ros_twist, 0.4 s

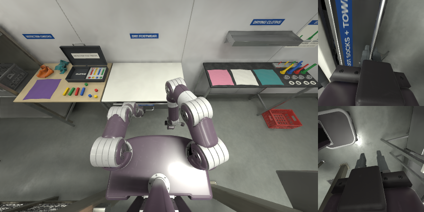R 325 -86 902, 17 7 -98, 99 0 17, 34. L 548 181 767, 61 0 -79, -79 -1 -61, 12. Base. Head 0 60. Camera 7 -1 1789, 50 0 -87, 0 -100 0

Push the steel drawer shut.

right_twist: {linear: {x: 0.001, y: -0.001, z: 0.000}, angular: {x: 0.00, y: 0.00, z: 0.00}}
right_gripper: {position: 0.034}
left_twist: {linear: {x: 0.058, y: 0.001, z: 0.002}, angular: {x: 0.00, y: 0.00, z: 0.00}}
left_gripper: {position: 0.006}
cmd_vel: {linear: {x: 0.000, y: 0.000}, angular: {z: 0.000}}
head: {pan: 0.00, tilt: 0.00}
